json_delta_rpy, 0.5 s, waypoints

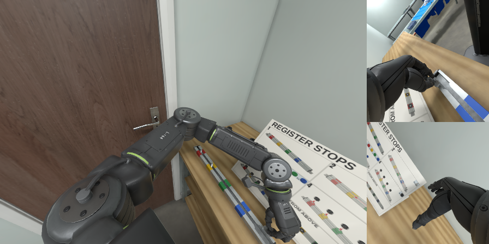R 436 -297 312, 0 0 -100, 100 0 0, 81, tips 13 -10 103, 18 89 104, 3 90 105, -11 90 102, -24 88 86. L 392 -40 64, 0 0 -100, 55 84 0, 1, tips 13 -32 104, 21 -45 105, 5 -45 105, -8 -35 48, -18 -35 44. Base. Camera 115 61 549, 58 59 -57, 71 -70 0

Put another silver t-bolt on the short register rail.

{"right": {"position": {"x": 0.2, "y": -0.1, "z": -0.1}, "rotation": {"roll": -0.1, "pitch": -0.1, "yaw": 0.0}}, "left": {"position": {"x": -12.3, "y": 0.3, "z": -23.1}, "rotation": {"roll": 0.2, "pitch": 0.0, "yaw": -1.8}, "grip": 0.00, "thumb": {"thumb_x": 0.8, "thumb_y": -6.2, "thumb_z": -1.9}, "index": {"index_x": -1.7, "index_y": 3.4, "index_z": -0.8}, "middle": {"middle_x": -0.1, "middle_y": 3.6, "middle_z": -1.7}, "ring": {"ring_x": -0.1, "ring_y": -0.2, "ring_z": 0.0}, "little": {"little_x": 0.2, "little_y": 0.0, "little_z": -0.1}}, "base": {"forward": 0.1, "left": 0.1, "turn_left": 0.0}}
